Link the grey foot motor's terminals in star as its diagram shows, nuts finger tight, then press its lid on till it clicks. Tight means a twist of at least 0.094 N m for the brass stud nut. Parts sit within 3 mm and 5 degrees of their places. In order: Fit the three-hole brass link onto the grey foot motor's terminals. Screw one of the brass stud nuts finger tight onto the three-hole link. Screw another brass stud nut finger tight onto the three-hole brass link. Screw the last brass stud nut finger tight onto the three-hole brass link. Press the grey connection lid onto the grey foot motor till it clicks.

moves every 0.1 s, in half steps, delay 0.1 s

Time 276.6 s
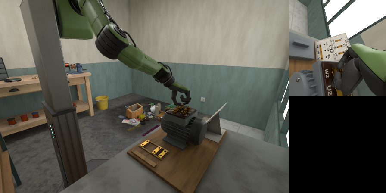C518 R546571413512596475599490511002t517534605i518559608m506544570r490540562e468494375

R499502498525544496500i502493497m500500497r500500497
R499502498529560494500t501504498m500500497
R497504499529572494500i501493496m500500497r500501497
R498504501524582494500m500500497
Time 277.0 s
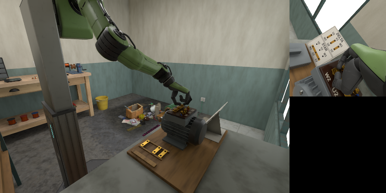C518 R545571413509599489595488472002t517535605i519559608m506544566r490541558e467497378

R498502501516586496500m500500497r500501498
R498502501511590499500
R499502503509590500500
R499500503506592499500m500501499r500501499
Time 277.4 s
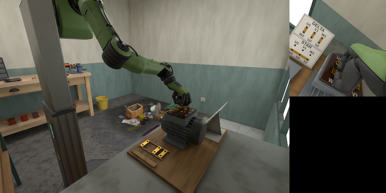C518 R545571414506600494562492422002t518535605i519559607m506544563r490542556e470506391

R499500503504592498500
R499502503502590495500
R500502504499584489500
R500500504498574487500
